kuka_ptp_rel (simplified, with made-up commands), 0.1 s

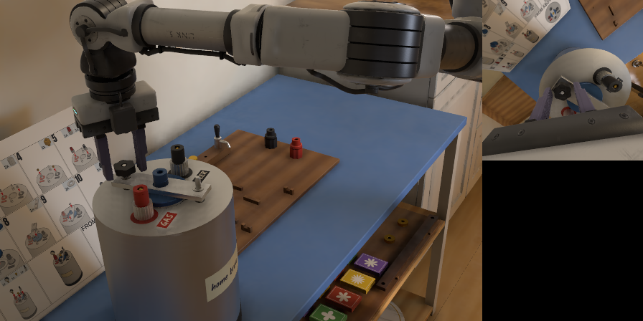R joints -77 109 95 82 71 87 -144, 716 337 298, 1 0 -100, -64 -77 -1, 41. Torso joints 631. Base. Camera 215 1001 776, 36 -78 -51, -92 -39 -5

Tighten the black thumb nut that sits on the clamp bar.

PTP_REL {A1 -0.02, A2 0.07, A3 0.10, A4 0.00, A5 -0.08, A6 -0.09, A7 -1.23}
